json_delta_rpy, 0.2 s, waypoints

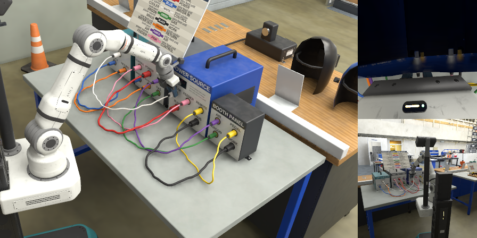R 662 205 140, 35 13 -93, 35 -94 0, 21. Base. Camera 35 -1289 1162, 33 74 -59, 93 -36 7

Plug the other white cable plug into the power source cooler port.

{"arm": {"position": {"x": -2.6, "y": -0.3, "z": 0.7}, "grip": 0.56}, "base": {"forward": -0.2, "left": 0.0, "turn_left": 0.0}}
